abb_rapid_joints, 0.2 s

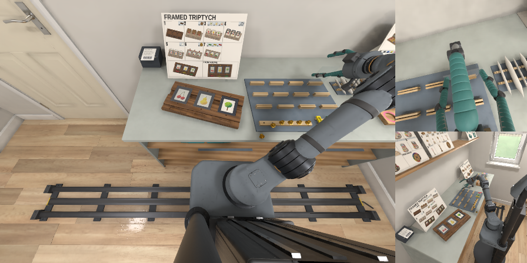R joints 60 -8 43 60 33 63 -123, 645 -491 99, 76 2 -65, 35 -86 38, 105. Torso joints 549. Base. Camera 4 170 564, 46 1 -89, 3 -100 0
MoveAbsJ [60.3,-8.3,43.5,60.1,32.5,62.9,-122.9], vmax, fine, tool0;
g_MoveTo 104.9;
Set_torso [549.4];
Set_base [0.0,0.0,0.0];

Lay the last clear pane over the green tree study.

MoveAbsJ [59.8,-7.6,43.2,56.6,29.7,66.1,-120.7], vmax, fine, tool0;
g_MoveTo 102.0;
Set_base [0.0,0.2,0.0];
